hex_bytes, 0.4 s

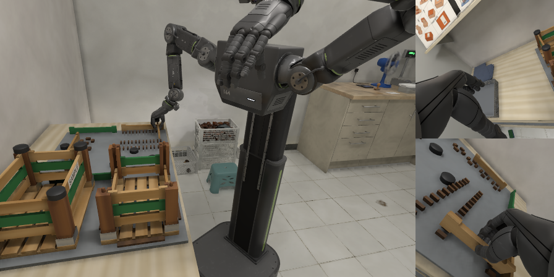R -233 503 1178, 0 100 0, -97 0 -24, 5, tips 13 30 104, 20 47 105, 6 47 106, -8 34 53, -17 33 48. L 65 70 399, 0 100 0, 72 0 69, 81, tips 13 10 103, 18 -89 104, 3 -90 105, -11 -90 102, -24 -88 86. Base. Camera 570, 3 42 91, 100 -7 0

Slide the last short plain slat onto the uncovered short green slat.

A0D93152381F89F4DBFFF8008008008017EB7FA8008008008017FF7DC7F48057D97FB804800800800800000800800800800800800800800800800800800800800800800800800
